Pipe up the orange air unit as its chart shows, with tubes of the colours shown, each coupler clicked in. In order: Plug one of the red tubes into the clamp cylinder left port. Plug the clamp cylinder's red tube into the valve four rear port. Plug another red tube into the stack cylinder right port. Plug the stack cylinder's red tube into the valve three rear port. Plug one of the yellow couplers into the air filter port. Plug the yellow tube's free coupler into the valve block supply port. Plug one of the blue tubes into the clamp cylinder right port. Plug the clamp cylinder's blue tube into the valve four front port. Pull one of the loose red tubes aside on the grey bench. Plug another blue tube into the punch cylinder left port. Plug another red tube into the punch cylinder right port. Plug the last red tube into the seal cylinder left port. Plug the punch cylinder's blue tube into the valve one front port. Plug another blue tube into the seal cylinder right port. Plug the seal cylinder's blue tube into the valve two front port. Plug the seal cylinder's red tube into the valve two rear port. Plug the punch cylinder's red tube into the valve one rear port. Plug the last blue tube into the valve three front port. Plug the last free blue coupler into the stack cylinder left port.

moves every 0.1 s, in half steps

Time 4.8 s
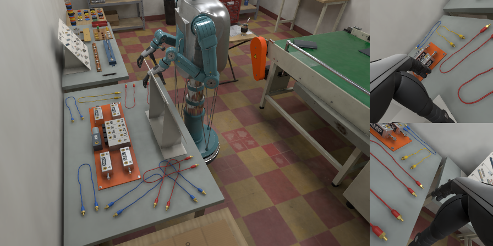C542 R433718642500600500403500477096t515488623i521606624m504606625e499699699 L451712572500600500597500523096t515512623i521394624m504394625e537699568

hold
R501502516502506501500t500506501i500494501m500494500
R505504542504514501500t500511501i500489501m500488500
R510508570509522501500t500511501i500488501m500488500
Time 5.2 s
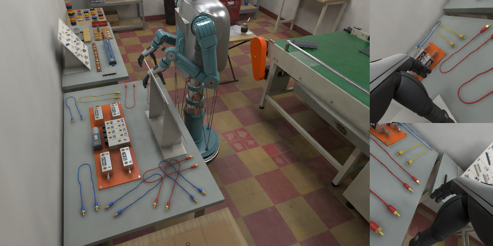C542 R433719648500600502401500483086t515496624i521596626m504598625e501698701 L451712572500600500597500523096t515512623i521394624m504394625e537699568

R515512591515528503500t500512500i500488500m500488500
R520518601518530502500t500512500i500489500m500488500
R525522605522528500500t500512500i500489500m500488500
R529524603526524498500t500512500i500489500m500488500e540472544
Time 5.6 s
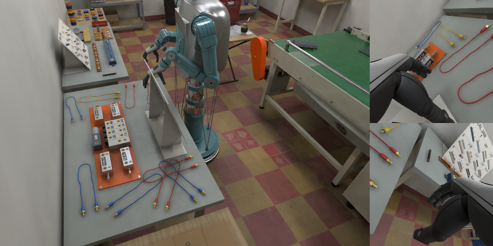C542 R438723669501599515400500503057t515510624i521582626m504583625e512694710 L451712572500600500597500523096t515512623i521394624m504394625e537699568

R533522600527522497500t500511500i500489500m500488500e535470544
R533518600528518498500t500510500i500488500m500488500
R536516600529516496500t500509500i500494500m500493500
R538516599531512494500t500508500i500494500m500495500
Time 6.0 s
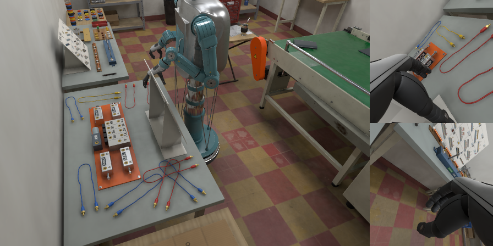C542 R446726691506594534401501516032t515523625i521570626m504570625e520686719 L451712572500600500597500523096t515512623i521394624m504394625e537699568

R540518598532508493500t500503500m500496500
R542528594531504490500t500499500i500498500m500499500e524456543
R545540589530502484500t500506499i500494499m500497499e516458540
R547552581528496480500t500502500i500499500m500499500
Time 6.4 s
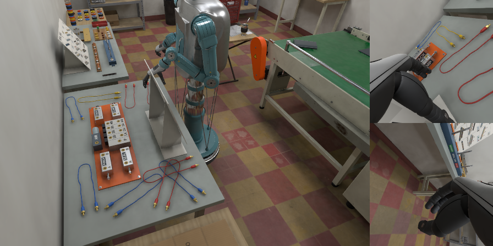C542 R455733711515583553402506519024t515527624i521565625m504567625e525677728 L451712572500600500597500523096t515512623i521394624m504394625e537699568

R547562573525492478500t500505499i500497499m500498499
R548574565517492475500t500499500i500502500m500501500
R548582557511490474500
R546588546505490475500m500501501
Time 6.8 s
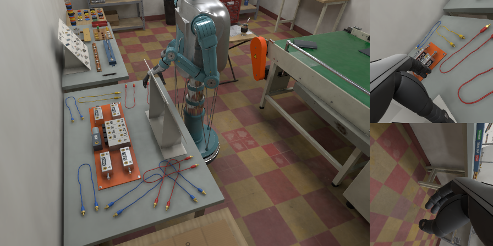C542 R465748725525573564403521513024t515527624i521566625m504567625e526672732 L451712572500600500597500523096t515512623i521394624m504394625e537699568

R547592537501490474500e487502508
R547596527497490473500e482508505
R546598522493490475500e482514498
R546598515490492476500e482520490
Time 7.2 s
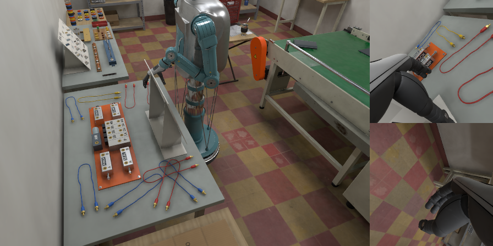C542 R475769731533569564408539506025t515527624i521567625m504567626e523674733 L451712572500600500597500523096t515512623i521394624m504394625e537699568

R548598508487494477500
R548598504484496477500
R549598500481498478500
R548598494480500479500
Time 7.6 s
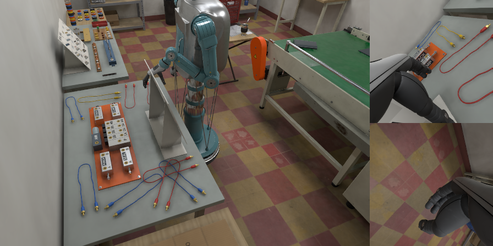C542 R486789731543569558416554498025t515527624i521567625m504567626e519681728 L451712572500600500597500523096t515512623i521394624m504394625e537699568

R547598491479502481500
R546596493476504481500
R545594495476508481500
R538582497480512484500
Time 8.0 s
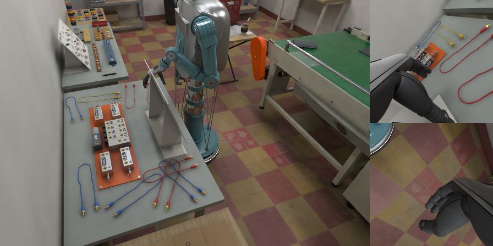C542 R496810729555570545424564492025t515527624i521567625m504567626e510690719 L451712572500600500597500523096t515512623i521394624m504394625e537699568

R527560504486512488500
R515534510491510492500
R506514509
hold
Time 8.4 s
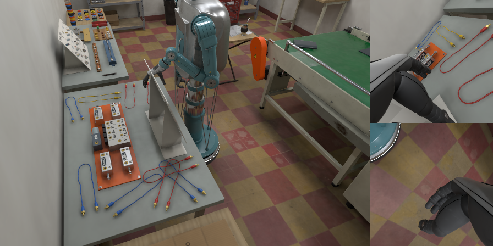C542 R499816730561570538427568493025t515527624i521567625m504567626e500695711 L451712572500600500597500523096t515512623i521394624m504394625e537699568

hold
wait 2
Li499500500m500505500
Li497500500m500529496
Li496500500m501553477
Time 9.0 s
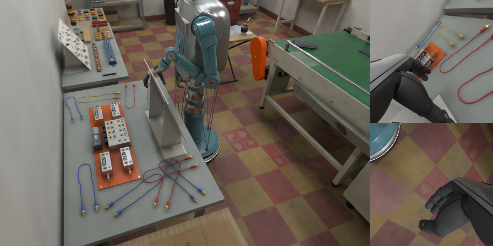C542 R499816730561570538427568493025t515527624i521567625m504567626e500695711 L451712572500600500597500523093t515512623i519394624m504414623e537699568

Li495500500m502552460
Lm501530456
Lm501510472
Lm501501489
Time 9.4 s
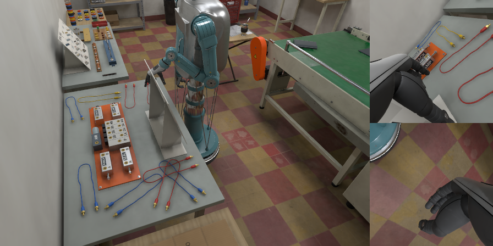C542 R499816730561570538427568493025t515527624i521567625m504567626e500695711 L451712572500600500597500523072t515512623i515395624m506456576e537699568

Lm500501497
hold
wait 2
L498500503500510500500t500496501i500509502e497500473
L497500508500520500500t500491502i500515502e491500443
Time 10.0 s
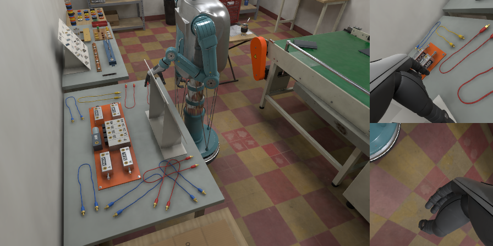C542 R499816730561570538427568493025t515527624i521567625m504567626e500695711 L451712572500600500598500521069t515511623i515397624m506457575e537699566

L495500511500530500500t500489501i500516501e483498418
L494500515500534500500t500487500i500511500e480494423
R500500500 L492500519500538500500t500490500i500511500
L491500523501538498500t500489500i500512500
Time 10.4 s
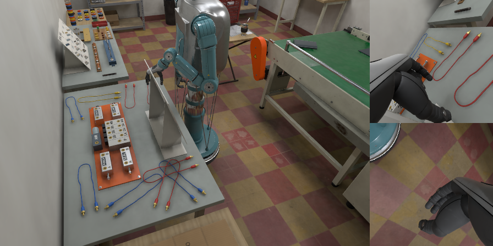C542 R499816730561570538427568493025t515527624i521567625m504567626e500695711 L450712575500600499600500497045t515496624i515415626m506457575e533698552

L490500525501538498500t500488500i500511500
L490500525502538501500t500490500i500512500
L489500526502540501500t500490500i500507500
L488498528500540500500t500491500i500506500
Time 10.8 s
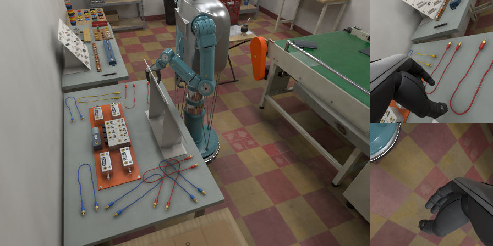C542 R499816730561570538427568493025t515527624i521567625m504567626e500695711 L448712580500600500595500470026t515484625i515429626m506457575e528697546

L487498530500538500500t500490500i500504500
L487500530500538500500t500498499i500506499m500500499
L487500533503538499500t501487497i502517496m500500497
L487500533503538499500t500497500i500501500m500499500
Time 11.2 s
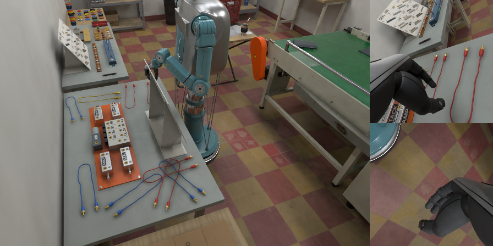C542 R499816730561570538427568493025t515527624i521567625m504567626e500695711 L445712587500600500583500444012t516475624i516438625m506457573e519697542

L486500534500538500500t500492498i500506498m500500499
L486500534500538500500t499502501i498492501m500500502
L485500536500538500500i499494501
L485500536500538500500m500500501
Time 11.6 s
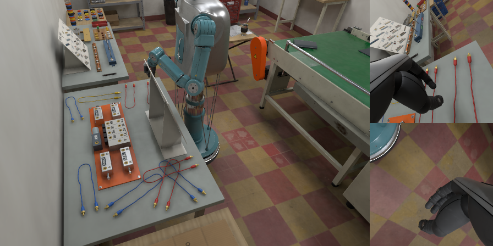C542 R499816730561570538427568493025t515527624i521567625m504567626e500695711 L442712594500600499565500424010t515471624i515436625m506457574e510695541

L485500536500538500500
L485500536501538498500t500501500
L486500539501538498500e451492518
L484500540502538501500e451492522
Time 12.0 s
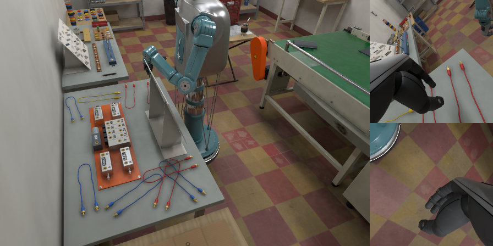C542 R499816730561570538427568493025t515527624i521567625m504567626e500695711 L439712602500600499541499409012t515473624i515434625m506457574e499693543

L483500539502538501500e451488522
L484500537500538500500
L487498533500530500500
L491500523500520500500e468486505
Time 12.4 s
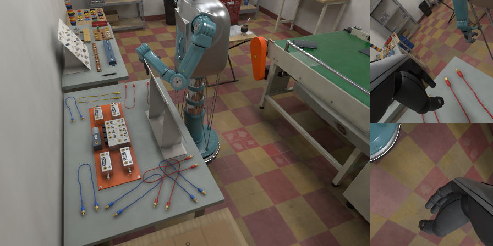C542 R499816730561570538427568493025t515527624i521567625m504567626e500695711 L436712610500600500516500401013t515473624i515434625m506457574e489691548

L495500511500510500500
hold
hold
hold
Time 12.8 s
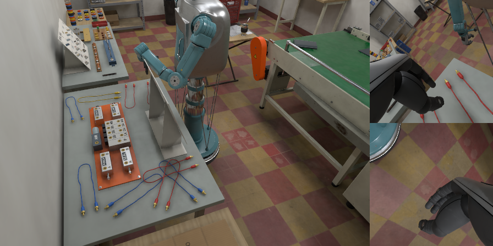C542 R499816730561570538427568493025t515527624i521567625m504567626e500695711 L435712611500600499512499401013t515473624i515434625m506457574e487689547

B495499495
B485497487
B475495477
B465493468
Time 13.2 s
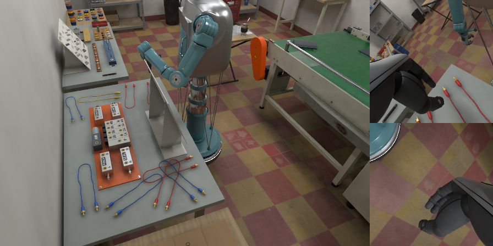C542 R511816734563570535427568497025t515527624i521567625m504567626e508695714 L441712619500600500507500400013t515473624i515434625m506457574e489689551

B456491460
B449490453
B443490447
B439489443
